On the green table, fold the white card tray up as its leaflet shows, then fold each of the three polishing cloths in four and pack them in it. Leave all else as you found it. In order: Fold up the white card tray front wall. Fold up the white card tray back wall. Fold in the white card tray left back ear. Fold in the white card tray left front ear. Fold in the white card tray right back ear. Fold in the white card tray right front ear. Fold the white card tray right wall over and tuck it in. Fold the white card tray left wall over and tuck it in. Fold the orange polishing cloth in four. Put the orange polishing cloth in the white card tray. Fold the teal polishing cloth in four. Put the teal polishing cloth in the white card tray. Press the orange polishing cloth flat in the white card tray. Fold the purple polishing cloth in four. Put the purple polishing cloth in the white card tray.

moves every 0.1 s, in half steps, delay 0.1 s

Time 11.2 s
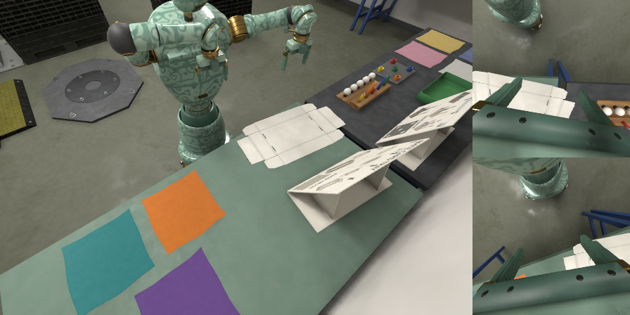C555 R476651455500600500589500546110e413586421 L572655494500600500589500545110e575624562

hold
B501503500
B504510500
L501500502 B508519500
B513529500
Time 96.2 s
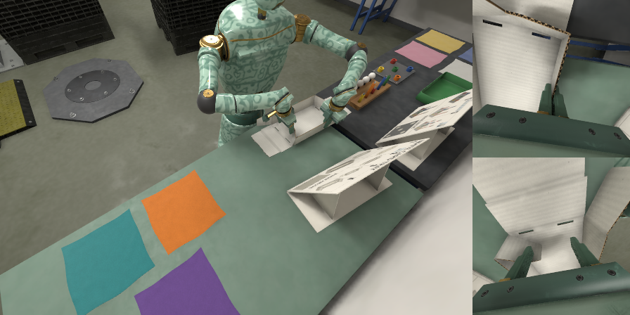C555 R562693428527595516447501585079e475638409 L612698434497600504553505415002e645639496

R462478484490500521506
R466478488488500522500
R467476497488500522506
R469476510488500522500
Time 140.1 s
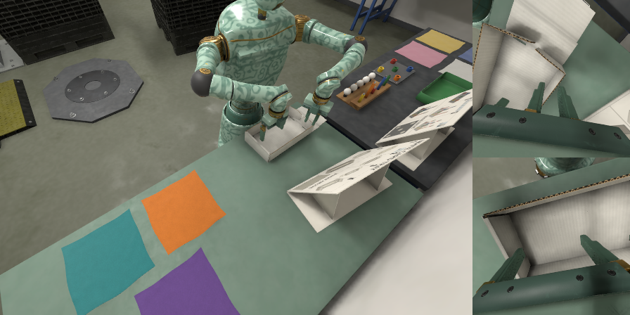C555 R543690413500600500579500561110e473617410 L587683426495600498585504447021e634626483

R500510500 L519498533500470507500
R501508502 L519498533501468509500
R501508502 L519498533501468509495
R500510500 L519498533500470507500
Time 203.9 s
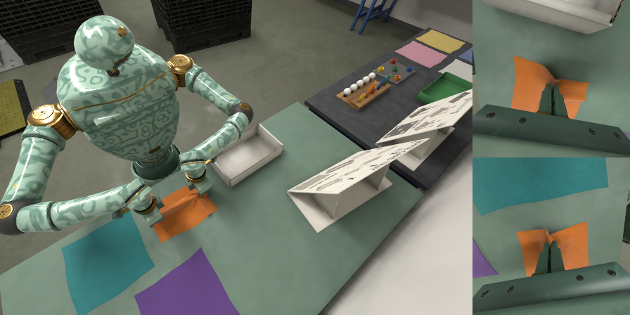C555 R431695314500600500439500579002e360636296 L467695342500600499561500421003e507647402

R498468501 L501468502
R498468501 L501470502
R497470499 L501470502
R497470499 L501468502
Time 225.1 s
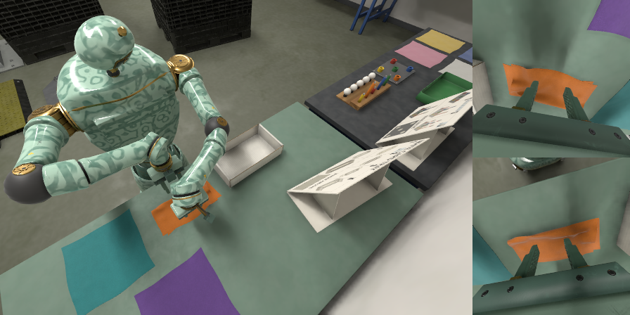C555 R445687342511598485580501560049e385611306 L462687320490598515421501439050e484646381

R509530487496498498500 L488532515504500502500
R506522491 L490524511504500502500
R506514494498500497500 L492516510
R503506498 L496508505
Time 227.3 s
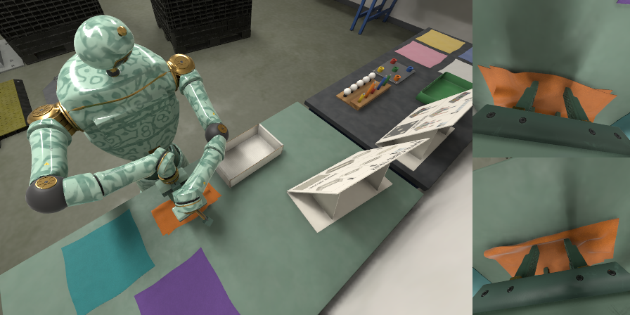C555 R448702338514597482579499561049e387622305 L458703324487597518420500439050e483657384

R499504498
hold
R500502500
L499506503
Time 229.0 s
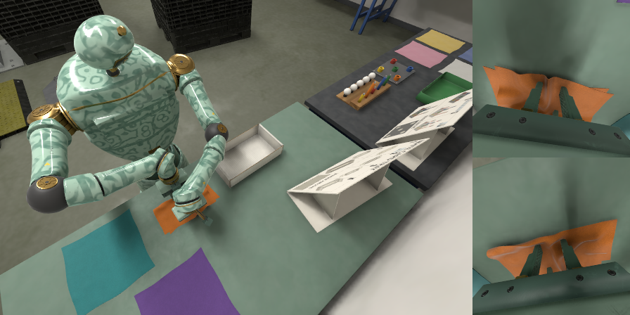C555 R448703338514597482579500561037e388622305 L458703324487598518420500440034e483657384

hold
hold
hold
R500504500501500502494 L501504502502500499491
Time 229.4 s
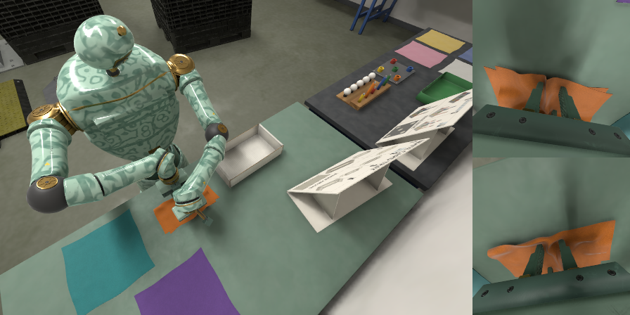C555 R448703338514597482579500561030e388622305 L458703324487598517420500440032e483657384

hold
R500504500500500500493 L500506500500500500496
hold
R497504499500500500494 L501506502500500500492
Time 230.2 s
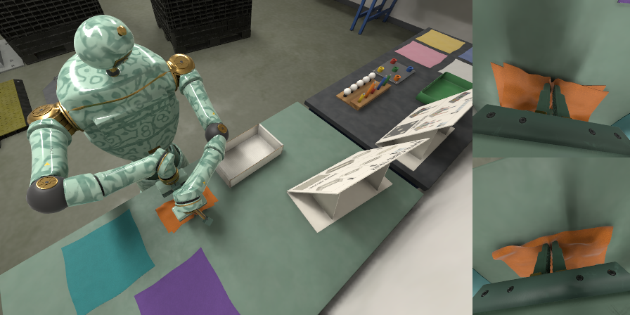C555 R448703338514597482579500561006e387623305 L458703324487598518421500439007e483657384

hold
R500504500 L500506500
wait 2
R499504503501500502495
hold
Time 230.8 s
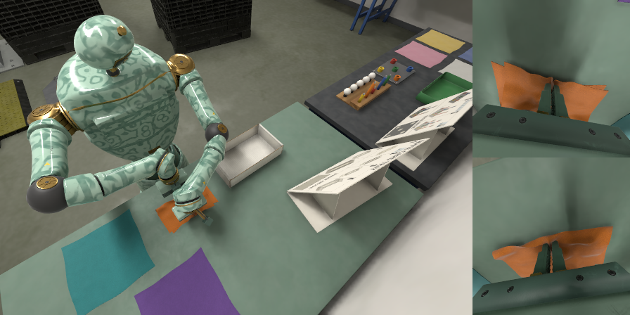C555 R448703337514597482579500561006e388623305 L458703324487598518421500439004e483657384

R498506501
L500504500
hold
R499504503
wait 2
R498498501 L500500500
R498492501 L500492500
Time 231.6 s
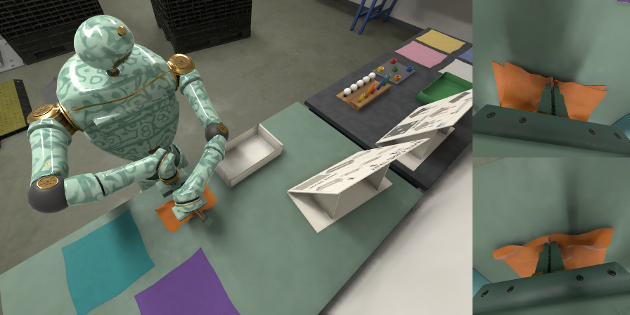C555 R448703337514597482580500561002e388622305 L458703325487598518420500439004e483657384

R499482503 L502482499500500500500
R499472503 L500472500
R499466503 L500466500
R498464501500500500500 L500464500
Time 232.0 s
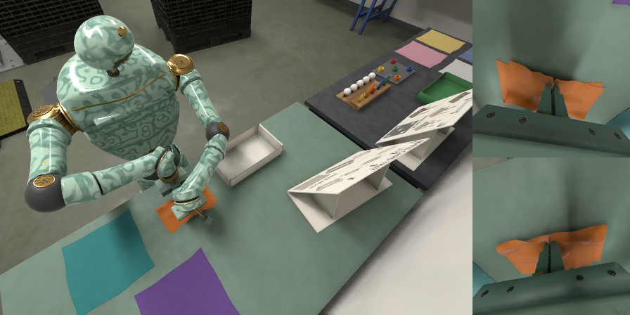C555 R448699337514597482580500561002e387620305 L458699324486597518421500439004e484655384

R498464501 L502464499
R499464503 L500464500
R499464503 L501464502
R498464501 L500462500
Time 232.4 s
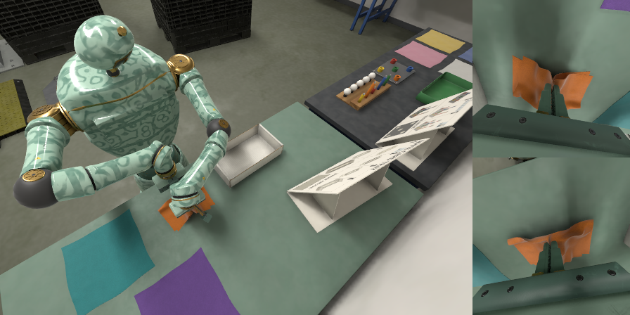C555 R448692338514597482580500561002e386614306 L458692324487597518420500439004e486650383

R498464501 L500462500
R500464500 L500462500
R498464501 L500464500
R499464503 L498464501
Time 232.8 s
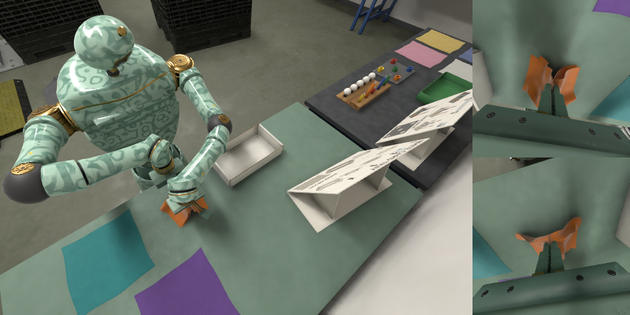C555 R448684337514597482579500561002e384609306 L458684324487597518421500439004e487644382

R498466504 L498464501
R496466505 L498464504
R494466506 L496464505
R494464509 L495464508
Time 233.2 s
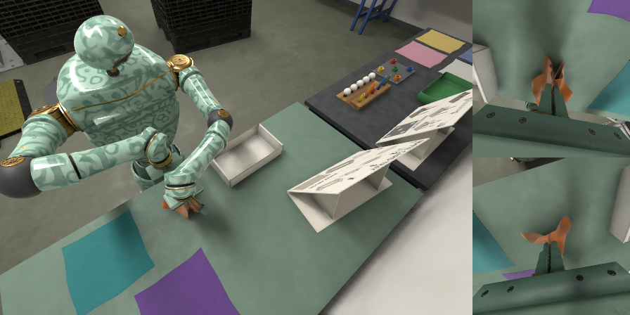C555 R447677338514597482580500561002e383604307 L458677325487597518421500439004e488638382

R492466510 L492466510
R490468511 L492466510
R490468514 L492466510e508466505
R490468514 L491466513e509466506
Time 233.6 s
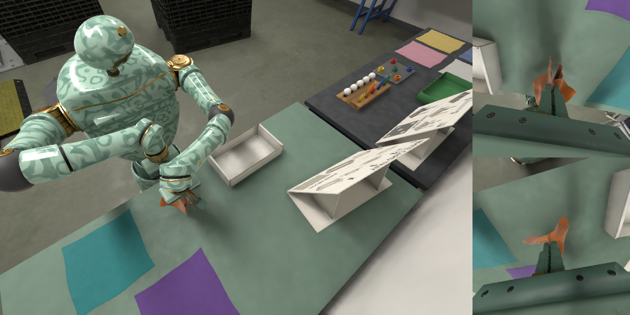C555 R446669339514597482580500561002e381599309 L456669326487597518421500439004e489632382

R490468514 L490466514e506470506
R488468515 L490466514
R488468515 L490468514
R490468514 L491468513
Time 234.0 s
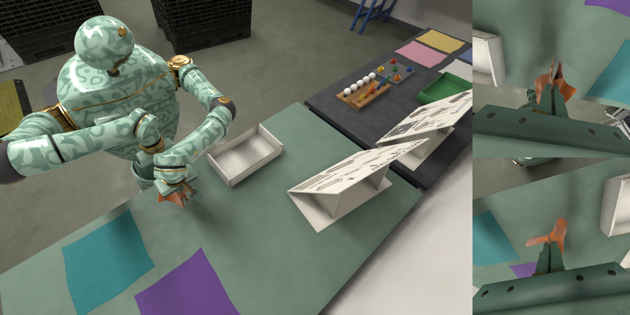C555 R444662342514597482580500561002e379594311 L454662329487597518420500439004e490625384

R491472513 L492470510
R493476511 L494476509
R494482509 L495482508
R494488506 L496488505
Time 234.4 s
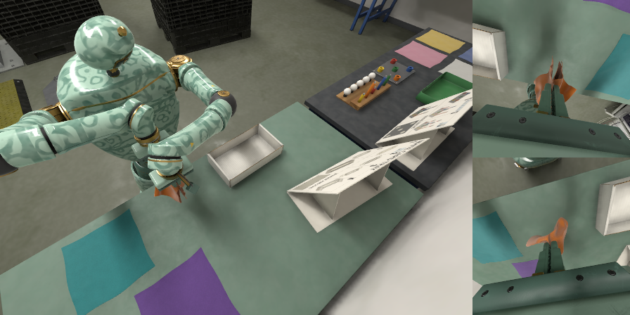C555 R442656345514597482580500561002e377589313 L453656331487597518420500439004e491620384

L498492501
R499498503
R499498503
hold
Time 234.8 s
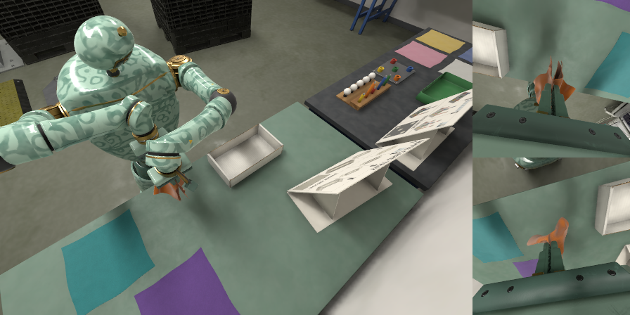C555 R442655345514597482580500561002e376588313 L452655332486597518421500439004e491619385

hold
R498500501
hold
hold
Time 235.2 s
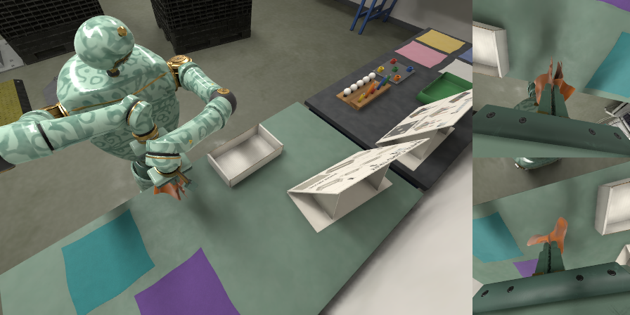C555 R442655345514597482580500561002e376588313 L452655332486597519420500439004e491619385

hold
hold
hold
hold
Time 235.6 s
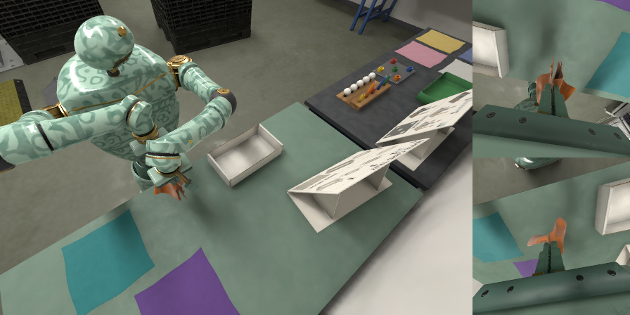C555 R442655345514597482580500561002e376588313 L452655332486597518420500439004e491619385

hold
hold
hold
hold
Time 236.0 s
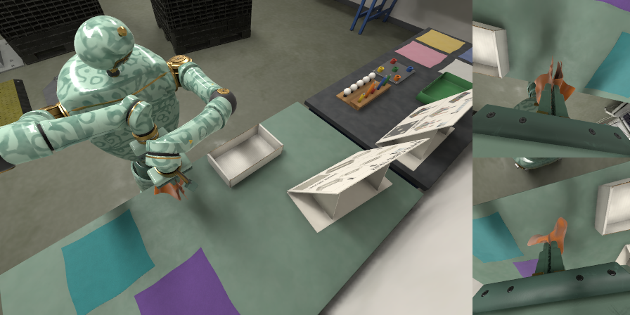C555 R442655345514597482580500561002e376588313 L452655332486597518420500439004e491619385

hold
hold
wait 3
B500503500
B500511500
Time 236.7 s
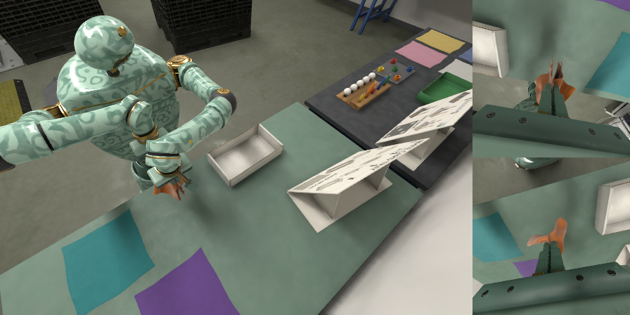C555 R442655345514597482580500561002e376588313 L452655332486597518420500439004e491619385

B500522500
B500532500
B500542500
B501549500
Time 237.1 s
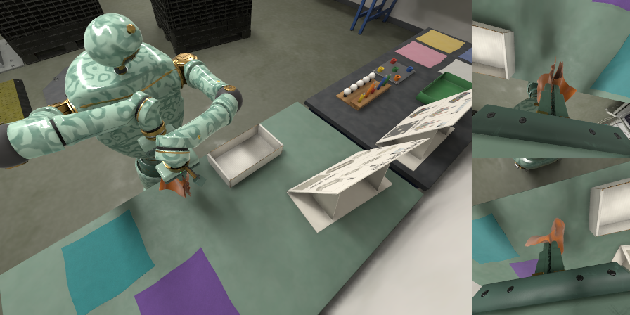C555 R448655350514597482580500561002e383588319 L459655337487597519420501439004e497619390

B501556500
B500560500
B500563500
B501563501
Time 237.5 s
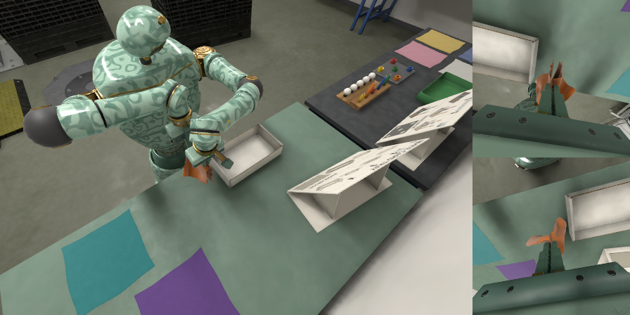C555 R467655365514597482580500561002e402588333 L478655351486597519420501439004e516619404

L501500502 B501560501
B500556500
B500551500
B500543500
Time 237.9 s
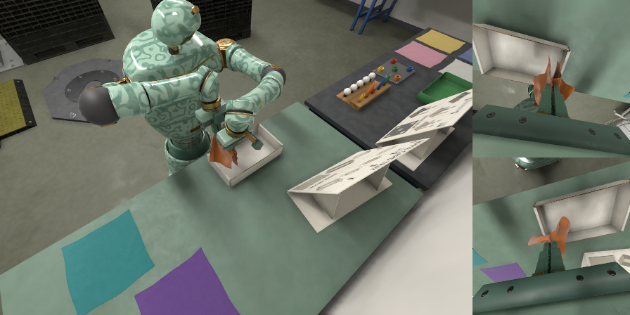C555 R488655381513597482579500561002e423588349 L499655368486597518421500439004e537619420

B500533500
B500523500
B500512500
hold
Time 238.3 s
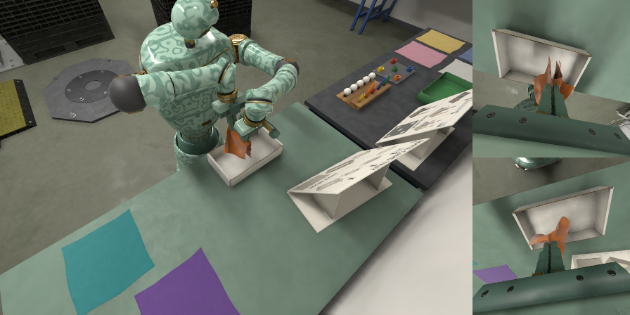C555 R500655390513597482580501561002e435588358 L511655377486597518421500439004e549619430

hold
hold
hold
hold
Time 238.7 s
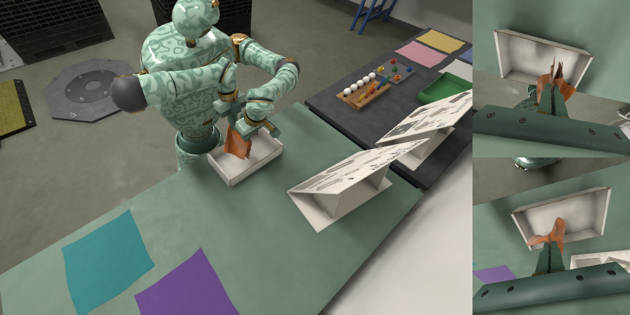C555 R501655390514597482579500561002e435588358 L511655377487597518421501439004e550619430

hold
hold
hold
hold
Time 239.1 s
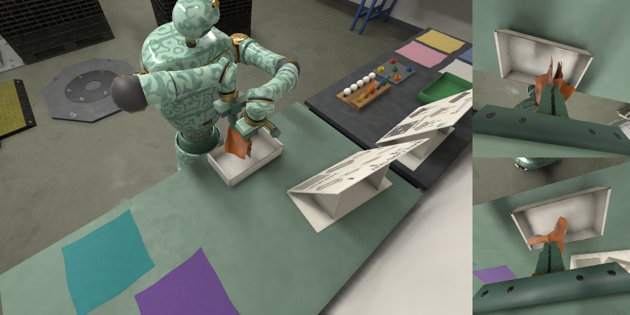C555 R501655391514597482579500561002e435588358 L511655377486597518421500439004e550619430

hold
hold
hold
hold
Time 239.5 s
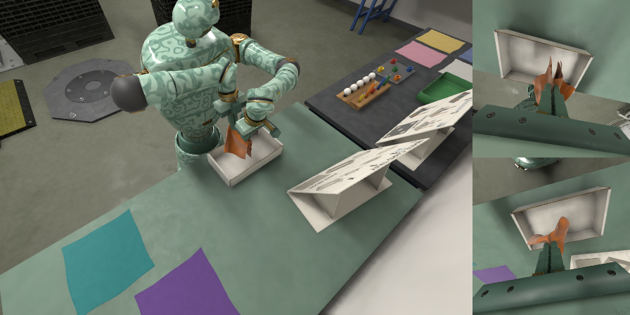C555 R501655390514597482579500561002e435588358 L511655377486597518421500439004e550619430

hold
hold
hold
hold
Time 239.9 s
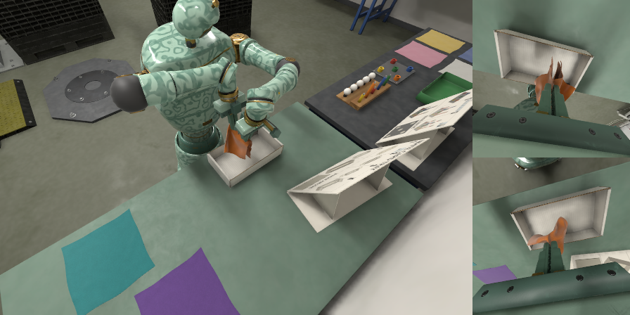C555 R501655390514597482579500561002e435588358 L511655377486597518421500439004e550619430

hold
hold
hold
hold
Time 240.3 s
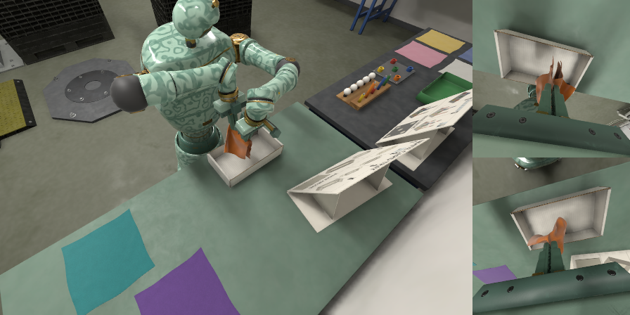C555 R501655391514597482579500561002e435588358 L511655377486597518421500439004e550619430

hold
hold
hold
hold
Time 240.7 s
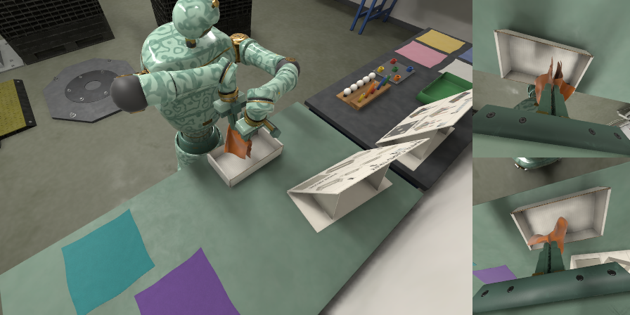C555 R501655391514597482579500561002e435588358 L511655377486597518421500439004e550619430

hold
R496504498 L496504498
R492508495 L492508495
R487514491 L487514491
R484518489 L484518489
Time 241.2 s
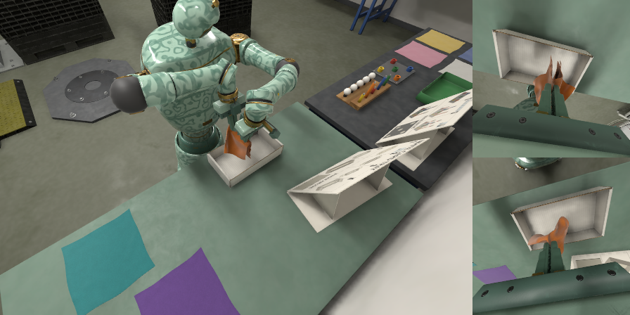C555 R500656390514597482579500561002e435589358 L510656377487597518421501439004e549620430

R481522488 L483522487
R480524487 L481524486
R480526487 L480524484
R480526487 L481526486
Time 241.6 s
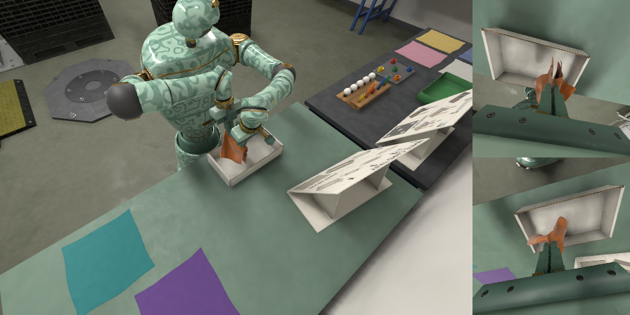C555 R496661387514597482579500561002e432592355 L507661374486597519421501439004e546623427

R484526489 L484528489
R487528491 L486528490
R490530495 L491530494
R493532497 L496532498
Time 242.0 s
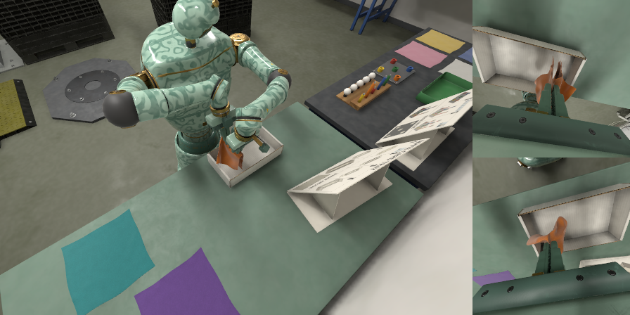C555 R493667384514597482579500561002e429595352 L503667371486597519421501439004e542628424

R499532503 L501532502
R504532507 L505532504
R508530509498500501500 L510530508498500501500
R511526510 L512526511
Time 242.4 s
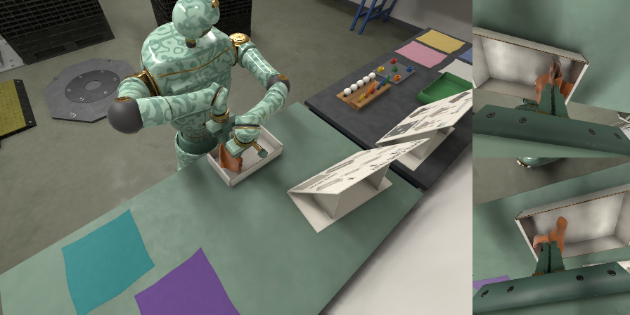C555 R493674384513597482579500561002e431599350 L503674371486597518421500439004e543633425

R516524514498500504500 L516524514498500504500
R520522516498500504500 L519522514498500504500
R521522518498500504500 L522522517498500504500
R521522518497500502500 L522522517498500504500
